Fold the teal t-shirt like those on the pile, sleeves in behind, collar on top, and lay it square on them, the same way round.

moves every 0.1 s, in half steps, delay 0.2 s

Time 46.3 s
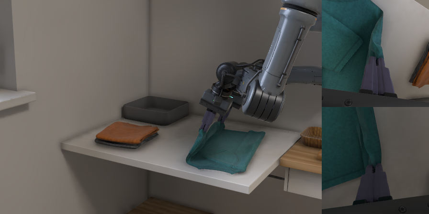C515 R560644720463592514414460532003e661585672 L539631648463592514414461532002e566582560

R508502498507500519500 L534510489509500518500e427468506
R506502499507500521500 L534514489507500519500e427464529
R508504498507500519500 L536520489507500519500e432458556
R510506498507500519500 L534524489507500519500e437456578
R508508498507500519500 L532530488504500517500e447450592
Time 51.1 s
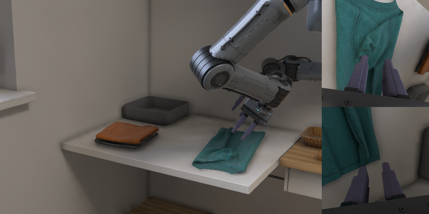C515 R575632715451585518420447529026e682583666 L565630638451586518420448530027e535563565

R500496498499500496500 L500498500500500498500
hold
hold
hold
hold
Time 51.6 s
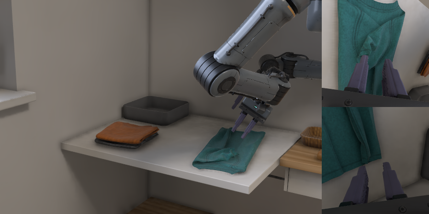C515 R575631714453587518419450530029e680584666 L565630638454587517419450530027e537565562

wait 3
R496504501500500500497 L494502501
R492508502 L486508503500500500494
R486514503 L477514506
R481520505 L471520509500500500488
R479524505 L466524511
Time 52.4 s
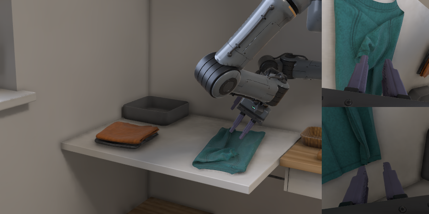C515 R573633715453587517419450530029e679584667 L562632639454587517419450530027e538566560

R477526506500500500483 L463526509500500500488
R481526505 L467526508
R483526504500500500494 L471526507502500500497
R486526503 L479526505
R490526502 L484526504
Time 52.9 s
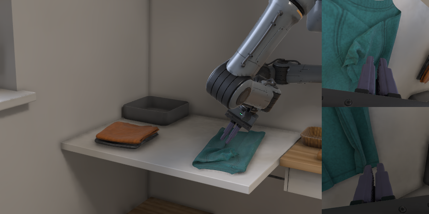C515 R567640716453587517419450530002e675585671 L553639642454587517418451530003e546572553

R492528502 L491526504
R495528503 L495526503
R496528501 L496526501
R498526500 L496526501
R500520500 L498520500
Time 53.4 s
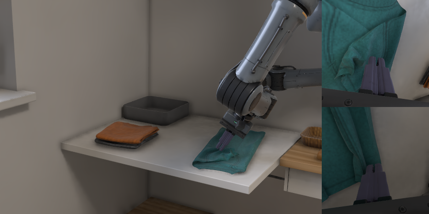C515 R566648717453587517418450530002e673585673 L550646642454587517418451530003e552575551

R502512500 L502512500
R503506497 L510508498
R509506496e511498503 L515506494
R513504495 L521502493
R516502496 L525502492
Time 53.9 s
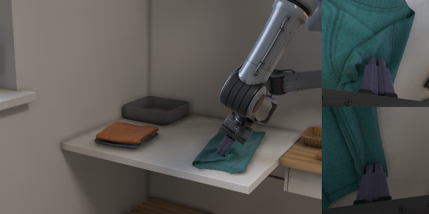C515 R566651717453587517419450530002e673584674 L552650642454587517418451530003e553576552

R513502495 L523502492
R511502495 L523502492
R511500495 L521502493
R512500497 L522502490
R512502497 L524500490
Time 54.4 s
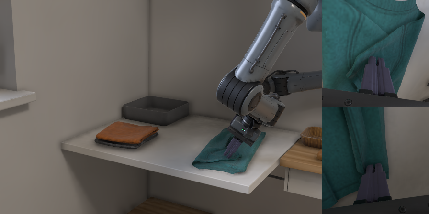C515 R570651715453587517419450530002e677584672 L558650640454587518418450530003e551575554

R511500495 L523500492
R509500496 L521500493
R512500497 L523500492
R512500497 L521500493
R511500495 L521502493
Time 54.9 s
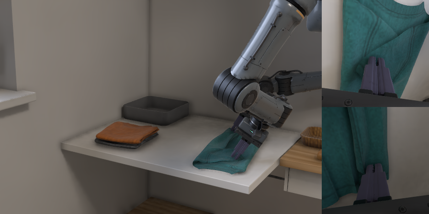C515 R573651714453587517419450530002e680584671 L564650637454587517418450530003e549574557

R509500496 L518502491
R509500496 L516500492
R512500497 L517498494
R512500497 L517496496
R509496496 L514494497
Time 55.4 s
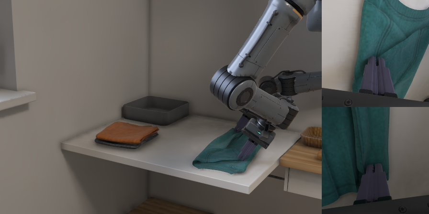C515 R576651713453587517419450530002e682583670 L569650635454587518418451530003e548573560

R507494496 L511494495
R507492496 L507490496
R508486498 L505484497
R506478499 L504478499
R504472499e511496501 L502472500
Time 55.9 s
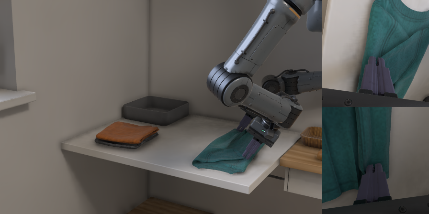C515 R578649712453587517419450530002e685582669 L572648634454587518418451530003e545571564

R502470500 L502470500
R502470500 L502470501
R502476500 L500476502
R502484500 L500484500
hold
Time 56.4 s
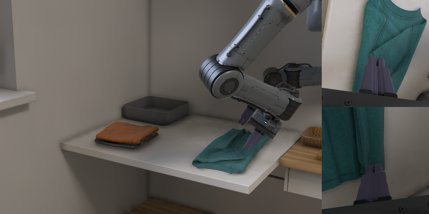C515 R579642712453587517419450530002e686582668 L573640634454587518418451530003e540567568

hold
R498500500
hold
hold
R498500499500496500500 L498500500
